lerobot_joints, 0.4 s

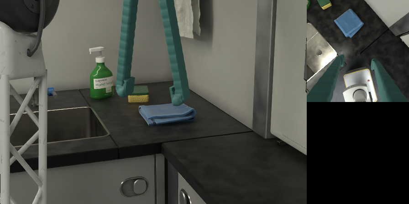R joints 12 3 78 0 96 9, 649 -128 1221, 6 -1 -100, -37 -93 -1, 122. Torso joints 174. Camera -492 -319 1527, 95 16 -28, 16 -99 -2
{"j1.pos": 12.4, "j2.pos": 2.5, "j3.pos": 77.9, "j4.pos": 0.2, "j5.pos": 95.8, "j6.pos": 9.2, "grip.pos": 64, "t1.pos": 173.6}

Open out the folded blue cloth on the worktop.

{"j1.pos": 13.2, "j2.pos": 5.9, "j3.pos": 76.7, "j4.pos": 1.4, "j5.pos": 91.8, "j6.pos": 21.2, "grip.pos": 37, "t1.pos": 173.6}
